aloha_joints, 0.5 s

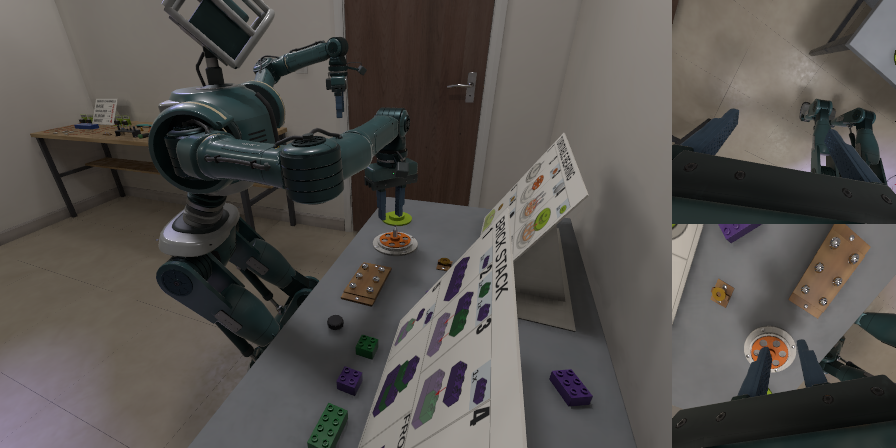R joints 92 37 -89 105 -88 91 -47, 442 -132 130, 0 0 -100, -91 -41 0, 33. L joints 27 108 -6 116 115 -102 23, 299 424 275, 0 0 -100, 0 -100 0, 110. Torso joints 304. Base. Camera 384 -884 490, -9 89 -46, 100 7 -6
[0.471, 1.891, -0.103, 2.027, 2.007, -1.776, 0.409, 1.00, 1.611, 0.651, -1.561, 1.828, -1.535, 1.595, -0.815, 0.30, 0.304, 0.000, 0.000, 0.000]

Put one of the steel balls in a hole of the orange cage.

[0.472, 1.891, -0.104, 2.028, 2.007, -1.776, 0.409, 1.00, 1.498, 0.892, -1.609, 1.955, -1.648, 1.503, -0.862, 0.30, 0.304, 0.000, 0.000, 0.000]
